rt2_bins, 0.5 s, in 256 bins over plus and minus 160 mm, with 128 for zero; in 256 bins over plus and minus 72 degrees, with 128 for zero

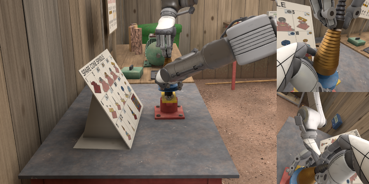R 617 -78 255, 0 0 -100, 34 94 -1, 16, tips 15 30 134, 26 61 135, 8 63 136, -11 43 65. L 607 -75 123, -21 -69 -69, -93 36 -7, 42, tips 13 -14 133, 26 -96 135, 7 -49 67, -11 -47 60. Base. Camera 666 1177 474, 6 -96 -29, -100 -5 -3

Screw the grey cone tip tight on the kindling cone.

0 127 128 128 128 128 59 253 128 128 128 128 128 128 128 128 128 128 129 126 128 128 128 128 128 128 187 128 128 128 128 128 128 128 128 128 128 128 128 128 128 128
